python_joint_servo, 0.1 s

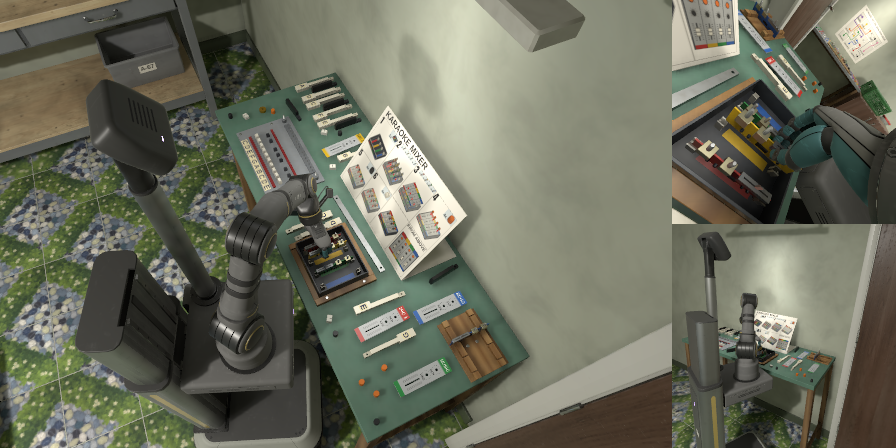R joints -54 19 13 110 -28 78 147, 267 261 74, -2 5 -100, 38 -92 -6, 5, tips 13 32 104, 19 49 105, 6 49 105. Torso joints 502. Base. Camera 260 -355 1247, 4 51 -86, 100 -5 1
arm.servo_j([-0.936, 0.338, 0.221, 1.928, -0.492, 1.356, 2.565])
arm.gripper.move(0.005)
arm.move_thumb(0.013, 0.032, 0.104)
arm.move_index(0.019, 0.049, 0.105)
arm.move_middle(0.006, 0.049, 0.105)
torso.move(0.502)
base.move(0.000, 0.000, 0.000)

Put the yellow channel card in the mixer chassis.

arm.servo_j([-0.936, 0.343, 0.221, 1.932, -0.493, 1.345, 2.569])
arm.gripper.move(0.000)
arm.move_thumb(0.015, 0.048, 0.098)
arm.move_index(0.019, 0.042, 0.103)
arm.move_middle(0.005, 0.042, 0.101)
